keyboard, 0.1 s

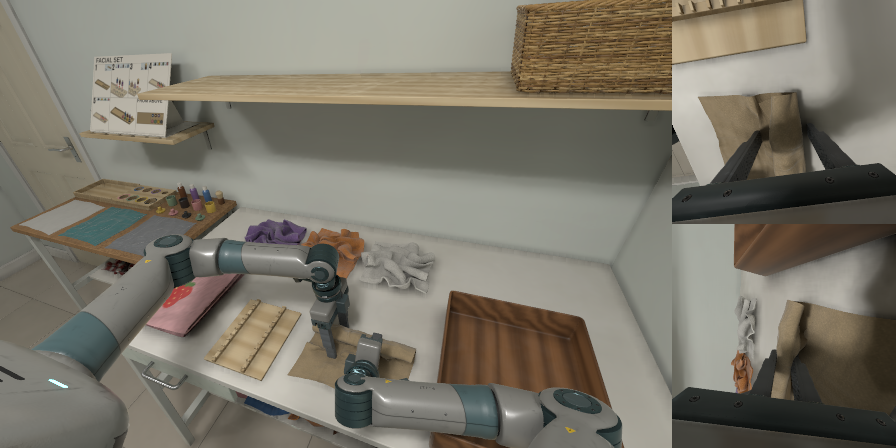R 56 704 511, 23 53 82, -20 85 -49, 24. L -41 718 541, 8 100 -3, 37 0 93, 83. Base. Camera 1533, -4 54 84, 100 7 0

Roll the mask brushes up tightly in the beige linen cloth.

R> x4 L> r1 w1 x4
